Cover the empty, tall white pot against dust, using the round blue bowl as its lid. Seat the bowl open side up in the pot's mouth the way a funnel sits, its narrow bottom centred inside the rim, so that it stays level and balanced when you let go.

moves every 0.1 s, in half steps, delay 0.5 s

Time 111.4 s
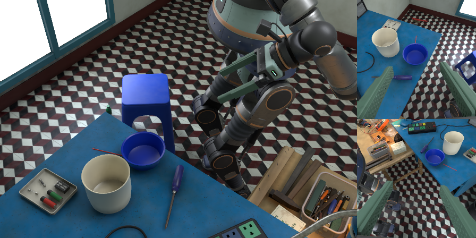C545 R464617517534565432406515468080e481614607 L528636411426566513512493599080e615646430

hold
L492510499503496500500
L480528498508488501495
L463550496514476502500
L451572493517466502481
L443586492522460502500
L440596492525458503481
L443600489525456503500
L446604490524456501484
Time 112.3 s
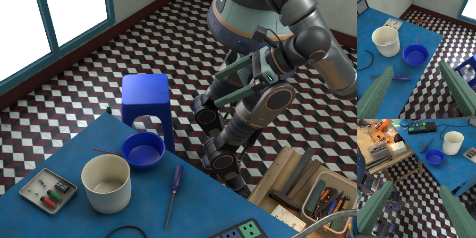C545 R464617517534565432406515468080e481614607 L523642411425565510502487599075e615649433

L451602490522456502500e456550563
L457598491522458502500e451550570
L467582493517468502500
L475564497511480501500
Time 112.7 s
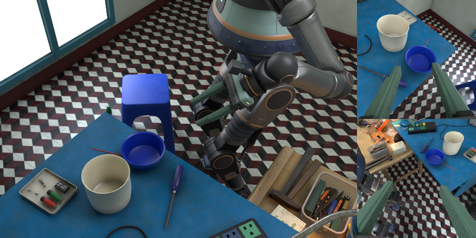C545 R464617517534565432406515468080e481614607 L510662409422563498473469591047e611657443

L486538498
L497516500
L500502500
L500500500
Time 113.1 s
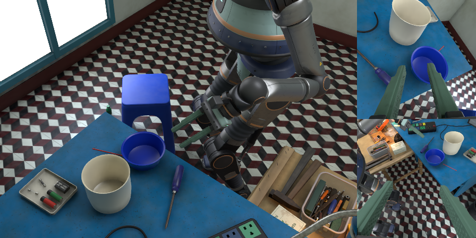C545 R464617517534565432406515468080e481614607 L501682408423563486450455574036e602667456

hold
L493508498
L483520498500498500500
L469534497
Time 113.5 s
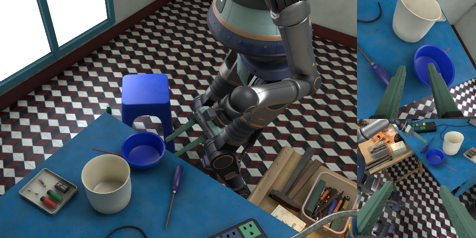C545 R464617517534565432406515468080e481614607 L499687408424563484447454571036e600668458

L459548497
L456552497
L463546496
L471536495
L479528496502498499500
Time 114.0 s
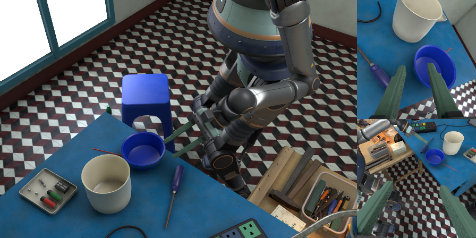C545 R464617517534565432406515468080e481614607 L496690408424563484447454571036e596669459

L490516498
L497506500500500500500
hold
L500500500
